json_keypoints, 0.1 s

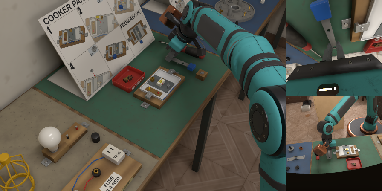R 452 -792 32, 36 -14 -92, 36 93 0, 15. Camera 335 143 788, 16 -68 -72, -97 -23 0
{"arm": {"points": [407.9, -775.4, 142.4, 445.4, -808.7, 31.9, 458.0, -776.2, 31.9]}}

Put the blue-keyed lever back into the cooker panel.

{"arm": {"points": [414.7, -747.4, 177.9, 454.8, -773.9, 67.5, 462.1, -755.0, 67.5]}}
